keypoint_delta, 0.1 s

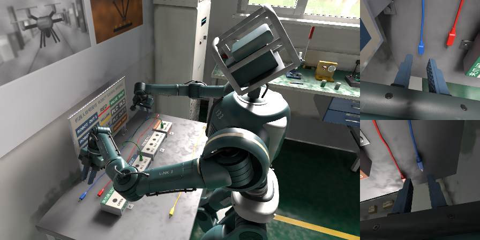R -177 739 1212, 6 90 44, -95 -9 31, 26. L -348 746 664, -30 90 -32, 86 10 -50, 26. Base. Camera 1624, 2 55 84, 100 -5 0

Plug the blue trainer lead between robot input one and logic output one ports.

R500508502500500500500500500 L497506496502502502501502501 B500500500
